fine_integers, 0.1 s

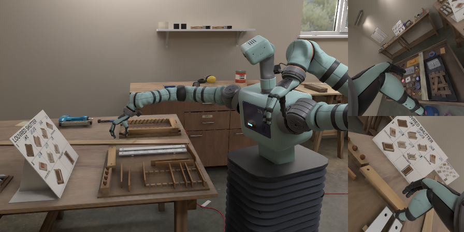R 642 -402 928, -1 2 -100, 99 -16 -1, 43, tips 13 11 105, 20 67 105, 5 67 105. L 343 373 1200, 0 0 -100, -94 -34 0, 81, tips 13 10 103, 18 -89 104, 3 -90 105. Base. Camera 923 1019 1441, -36 -89 -28, -93 38 0
64239,-40153,92829,-23815,-20207,-40,4343,1289,1114,10458,2000,6700,10537,502,6734,10541,34266,37346,120020,25674,-18040,-35,8060,1273,1033,10331,1781,-8905,10425,342,-8955,10524,0,0,0

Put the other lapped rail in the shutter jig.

68539,-37555,91252,-24306,-19904,48,4387,1287,1122,10459,1998,6644,10531,500,6738,10537,34258,37396,119995,25664,-18041,-26,8060,1270,1032,10331,1782,-8906,10425,341,-8955,10524,-3,-6,-2
